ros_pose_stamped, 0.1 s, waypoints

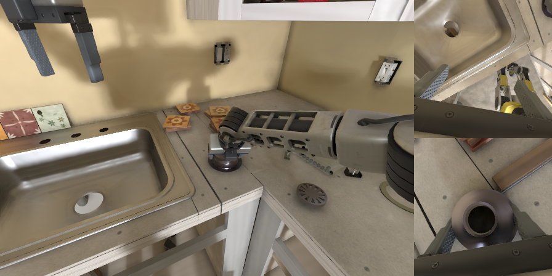R 588 134 945, 51 21 -83, 38 -93 0, 82. L 359 373 1239, 0 0 -100, 0 -100 0, 110. Camera 124 30 1320, 79 28 -55, 34 -94 0
right_pose: {position: {x: 0.5875, y: 0.1336, z: 0.9446}, orientation: {x: -0.939, y: -0.185, z: -0.284, w: 0.055}}
right_gripper: {position: 0.0823}
left_pose: {position: {x: 0.3591, y: 0.3731, z: 1.2387}, orientation: {x: 1.000, y: 0.001, z: 0.001, w: 0.000}}
left_gripper: {position: 0.1100}

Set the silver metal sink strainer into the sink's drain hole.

right_pose: {position: {x: 0.5869, y: 0.1335, z: 0.9452}, orientation: {x: -0.939, y: -0.186, z: -0.284, w: 0.059}}
right_gripper: {position: 0.0677}
left_pose: {position: {x: 0.3591, y: 0.3732, z: 1.2387}, orientation: {x: 1.000, y: 0.001, z: 0.001, w: 0.000}}
